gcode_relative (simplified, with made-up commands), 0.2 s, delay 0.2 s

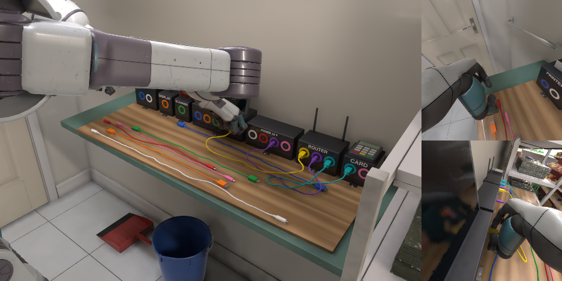R 758 -130 55, 32 -4 -95, -4 -100 2, 1, tips 21 43 132, 28 74 136, 8 56 79. L 557 331 150, 28 4 -96, 9 -100 -2, 11, tips 24 -36 133, 26 -81 135, 8 -54 93. Base. Camera -223 -839 730, 66 55 -51, 64 -77 0

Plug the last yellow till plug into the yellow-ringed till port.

T1 G91 G1 X-1.8 Y-0.5 Z0.0 A0.0 B0.0 C0.0 S0.0
T2 G91 G1 X0.0 Y0.0 Z0.0 A0.0 B0.0 C0.0 S11.0
M100 (base) 0.4 0.0 0.0
